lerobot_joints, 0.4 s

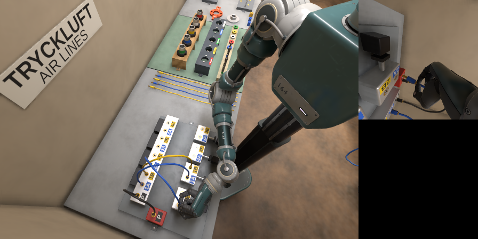R joints 9 9 -66 94 -56 -54 6, 463 107 124, 81 -39 -43, 46 88 7, 0, tips 18 39 106, 19 53 108, 7 46 62, -10 44 55, -22 42 50. Torso joints 908. Base. Camera 476 132 821, -20 -43 -88, -92 40 2
{"j1.pos": 9.1, "j2.pos": 9.0, "j3.pos": -65.5, "j4.pos": 94.2, "j5.pos": -56.4, "j6.pos": -53.9, "j7.pos": 6.0, "grip.pos": 0, "thumb_x.pos": 18.0, "thumb_y.pos": 38.7, "thumb_z.pos": 105.9, "index_x.pos": 18.9, "index_y.pos": 53.2, "index_z.pos": 107.7, "middle_x.pos": 6.6, "middle_y.pos": 45.5, "middle_z.pos": 61.9, "ring_x.pos": -10.2, "ring_y.pos": 43.8, "ring_z.pos": 55.1, "little_x.pos": -22.3, "little_y.pos": 42.1, "little_z.pos": 50.1, "t1.pos": 907.8, "forward.pos": 0.0, "left.pos": 0.0, "turn_left.pos": 0.0}

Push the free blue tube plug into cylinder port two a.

{"j1.pos": 9.2, "j2.pos": 9.0, "j3.pos": -65.4, "j4.pos": 93.7, "j5.pos": -56.5, "j6.pos": -53.4, "j7.pos": 6.4, "grip.pos": 0, "thumb_x.pos": 20.1, "thumb_y.pos": 53.7, "thumb_z.pos": 96.9, "index_x.pos": 22.9, "index_y.pos": 37.2, "index_z.pos": 97.7, "middle_x.pos": 6.6, "middle_y.pos": 45.5, "middle_z.pos": 60.7, "ring_x.pos": -10.1, "ring_y.pos": 44.0, "ring_z.pos": 55.4, "little_x.pos": -22.1, "little_y.pos": 42.4, "little_z.pos": 49.3, "t1.pos": 907.9, "forward.pos": 0.1, "left.pos": 0.1, "turn_left.pos": 0.0}
